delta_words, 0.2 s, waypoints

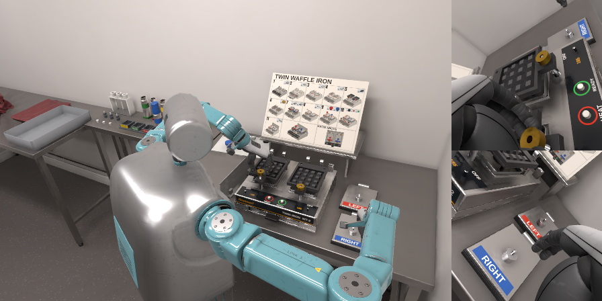R 358 796 688, 1 100 0, 29 0 96, 96, tips 15 -24 117, 21 117 118, 4 117 118. L 69 738 987, -1 100 0, -100 -1 -1, 20, tips 15 -31 123, 23 -64 125, 6 -66 125. Base. Camera 909, -5 54 84, 100 9 0

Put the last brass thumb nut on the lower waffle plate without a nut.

R right 0t499501500i500499501m500500501 L down 1 close 14t501488497i499505499m500508497 B501500501
